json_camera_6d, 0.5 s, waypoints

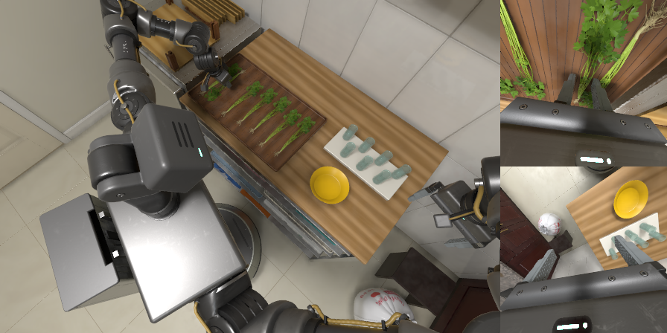R 424 123 579, -1 36 93, -50 -81 31, 110. L -108 -370 1101, 24 10 97, -73 -64 25, 31. Base. Camera 919, 0 -36 -93
{"right": {"position": [0.424, 0.123, 0.579], "rotation": [-0.867, 0.462, -0.185, -0.497, -0.809, 0.313], "gripper": 0.110}, "left": {"position": [-0.108, -0.370, 1.101], "rotation": [-0.641, 0.763, 0.085, -0.728, -0.640, 0.246], "gripper": 0.031}, "base": [0.000, 0.000, 0.000]}

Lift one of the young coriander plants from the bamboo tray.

{"right": {"position": [0.424, 0.124, 0.579], "rotation": [-0.868, 0.462, -0.185, -0.497, -0.809, 0.312], "gripper": 0.110}, "left": {"position": [-0.108, -0.368, 1.105], "rotation": [-0.642, 0.762, 0.088, -0.727, -0.640, 0.248], "gripper": 0.028}, "base": [0.000, 0.000, -0.001]}
